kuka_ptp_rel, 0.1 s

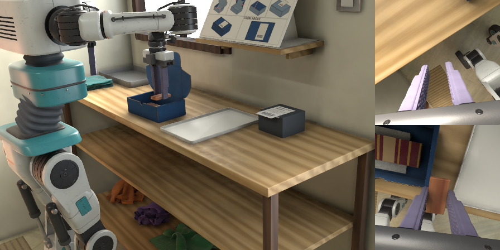R joints 91 41 -99 113 88 -82 72, 404 -149 918, 0 1 -100, 2 -100 -1, 35. L joints 72 61 -68 128 88 -101 35, 347 246 966, -3 1 -100, -50 -87 1, 32. Torso joints 392. Base. Camera -541 -1432 1350, 60 73 -33, 75 -65 -6

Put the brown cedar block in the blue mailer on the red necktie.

R: PTP_REL {A1 -0.11, A2 -5.45, A3 0.43, A4 -4.39, A5 0.66, A6 -0.48, A7 1.73}
R: GRIP(31.1)
L: PTP_REL {A1 -0.07, A2 0.03, A3 -0.04, A4 -0.01, A5 -0.08, A6 0.08, A7 -0.05}
